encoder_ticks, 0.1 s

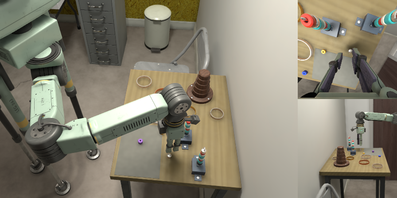R joints 46 102 -80 99 -77 96 11, 731 46 76, 1 2 -100, 70 -72 -1, 27. Torso joints 573. Base. Camera 911 -391 875, -34 54 -77, 84 54 1
2572,3204,1133,3175,1173,3143,2169,27,573,0,0,2048

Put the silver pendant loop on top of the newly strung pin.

2574,3187,1113,3172,1151,3140,2095,27,573,0,0,2048
